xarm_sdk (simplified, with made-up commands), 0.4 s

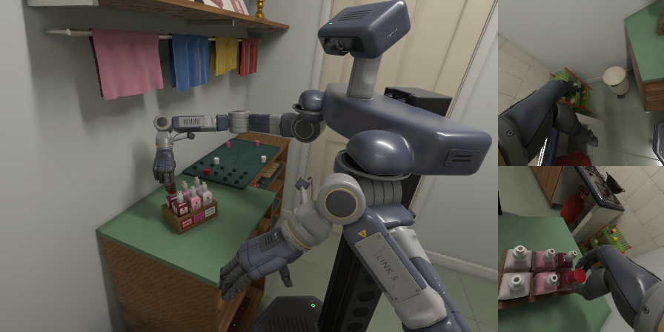R 584 -221 166, 0 -1 -100, -15 99 0, 24, tips 15 28 124, 24 67 125, 6 67 125, -10 40 63, -21 39 56. L 293 295 264, 0 0 -100, -100 0 0, 96, tips 15 12 123, 21 -106 124, 4 -106 125, -13 -107 122, -28 -104 102. Base. Camera 342 619 678, -6 -89 -45, -100 5 4
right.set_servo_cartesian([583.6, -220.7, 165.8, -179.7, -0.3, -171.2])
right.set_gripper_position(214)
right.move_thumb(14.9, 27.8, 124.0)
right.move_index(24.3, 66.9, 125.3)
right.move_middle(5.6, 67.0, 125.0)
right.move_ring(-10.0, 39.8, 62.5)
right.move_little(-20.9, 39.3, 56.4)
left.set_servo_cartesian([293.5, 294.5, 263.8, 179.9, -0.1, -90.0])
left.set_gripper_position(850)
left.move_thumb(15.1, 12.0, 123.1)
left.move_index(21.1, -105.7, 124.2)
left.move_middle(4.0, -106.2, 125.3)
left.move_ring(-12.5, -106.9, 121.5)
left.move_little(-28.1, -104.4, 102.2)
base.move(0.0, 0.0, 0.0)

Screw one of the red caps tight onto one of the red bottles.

right.set_servo_cartesian([582.0, -221.3, 165.0, -179.9, -0.2, -216.8])
right.set_gripper_position(79)
right.move_thumb(17.9, 50.8, 116.0)
right.move_index(22.1, 54.8, 122.2)
right.move_middle(5.7, 55.5, 120.4)
right.move_ring(-9.9, 40.3, 58.6)
right.move_little(-20.8, 39.3, 53.5)
left.set_servo_cartesian([292.8, 293.4, 264.3, 180.0, 0.0, -90.0])
